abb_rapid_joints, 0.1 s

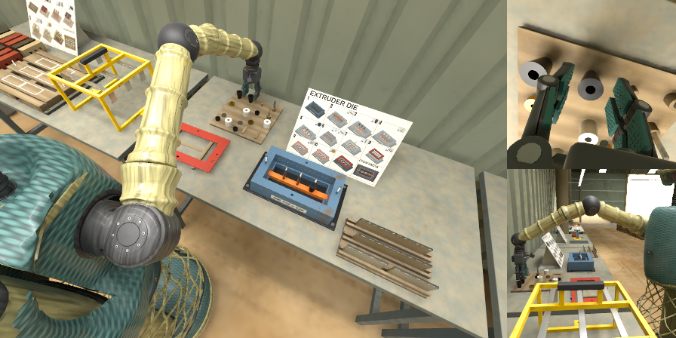R joints 112 -13 -30 60 37 -61 -7, 971 -258 67, 0 -1 -100, -22 -98 1, 53. Torso joints 650. Base. Camera -53 -472 863, 57 9 -82, 23 -97 5
MoveAbsJ [111.5,-12.7,-29.6,59.7,36.6,-61.1,-7.3], vmax, fine, tool0;
g_MoveTo 52.6;
Set_torso [649.8];
Set_base [0.0,0.0,0.0];

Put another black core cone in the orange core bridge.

MoveAbsJ [111.1,-12.5,-29.3,59.8,36.7,-60.6,-7.4], vmax, fine, tool0;
